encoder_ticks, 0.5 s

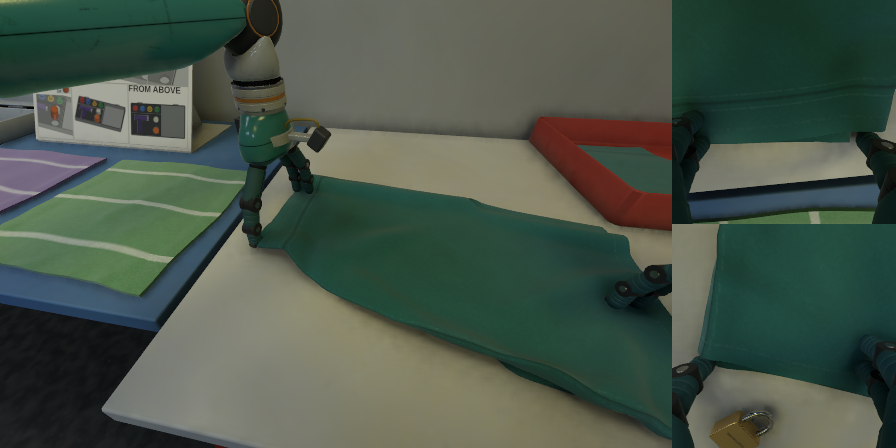R joints 35 79 -50 129 67 -76 56, 304 -313 817, 3 0 -100, 100 5 3, 119, tips 0 -67 145, 12 69 146, -12 68 147. L joints 67 24 -51 66 60 -91 25, 539 84 818, 2 -2 -100, -93 37 -3, 125, tips 0 70 145, 12 -73 146, -12 -71 146. Torso joints 487. Base. Head 0 38. Camera 194 0 1056, 79 0 -62, 0 -100 0
2443,2950,1480,3516,2811,1180,2680,119,0,-67,145,12,69,146,-12,68,147,2808,2324,1466,2798,2729,1016,2330,125,0,70,145,12,-73,146,-12,-71,146,487,0,0,2048,2048,2480

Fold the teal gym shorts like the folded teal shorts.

2456,2968,1496,3532,2843,1166,2682,76,0,-45,148,12,50,150,-12,50,150,2819,2335,1476,2816,2739,990,2338,99,0,55,149,12,-60,150,-12,-60,150,487,0,0,2048,2048,2480
